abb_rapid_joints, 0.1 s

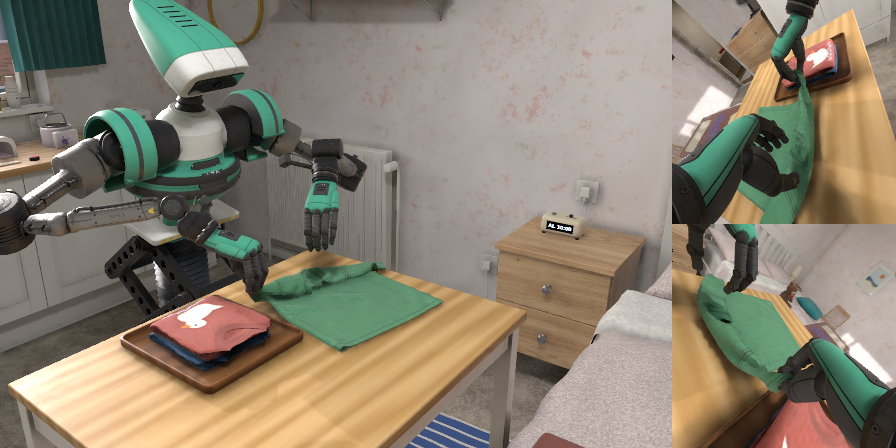R joints 33 74 -29 133 57 -48 23, 479 -180 74, 18 11 -98, 83 52 21, 0, tips 14 43 124, 22 51 126, 6 47 124, -12 47 122, -28 49 109. L joints 58 42 -45 124 64 -76 6, 454 35 99, 3 -5 -100, -53 84 -5, 47, tips 15 -16 124, 21 -78 126, 4 -78 125, -13 -78 121, -28 -80 109. Torso joints 171. Base. Camera 1342 -932 604, -61 72 -33, 77 64 -2
T_ROB_R: MoveAbsJ [33.1,74.1,-28.8,133.1,56.6,-48.0,23.0], vmax, fine, tool0;
T_ROB_R: g_MoveTo 0.0;
T_ROB_R: Set_thumb [13.7,43.4,123.7];
T_ROB_R: Set_index [21.9,50.8,125.8];
T_ROB_R: Set_middle [6.0,47.1,123.6];
T_ROB_R: Set_ring [-12.4,47.2,121.9];
T_ROB_R: Set_little [-27.7,49.3,109.1];
T_ROB_L: MoveAbsJ [58.1,41.6,-45.1,124.3,63.6,-76.2,6.5], vmax, fine, tool0;
T_ROB_L: g_MoveTo 47.0;
T_ROB_L: Set_thumb [14.7,-16.0,124.4];
T_ROB_L: Set_index [21.0,-78.0,125.8];
T_ROB_L: Set_middle [4.0,-77.9,125.3];
T_ROB_L: Set_ring [-12.6,-78.3,121.5];
T_ROB_L: Set_little [-27.6,-80.1,108.9];
Set_torso [171.5];
Set_base [0.0,0.0,0.0];

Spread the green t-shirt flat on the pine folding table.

T_ROB_R: MoveAbsJ [33.1,74.1,-28.8,133.1,56.7,-47.9,22.9], vmax, fine, tool0;
T_ROB_R: Set_thumb [21.6,83.1,98.6];
T_ROB_R: Set_index [18.6,25.2,112.2];
T_ROB_R: Set_middle [4.8,38.0,118.1];
T_ROB_L: MoveAbsJ [61.2,36.3,-47.8,117.7,63.9,-77.0,2.5], vmax, fine, tool0;
T_ROB_L: g_MoveTo 47.2;
T_ROB_L: Set_thumb [14.8,-15.7,124.4];
T_ROB_L: Set_index [21.0,-78.1,125.8];
T_ROB_L: Set_middle [4.0,-78.1,125.3];
T_ROB_L: Set_ring [-12.6,-78.4,121.5];
T_ROB_L: Set_little [-27.6,-80.3,108.9];
Set_base [0.0,-0.1,0.0];
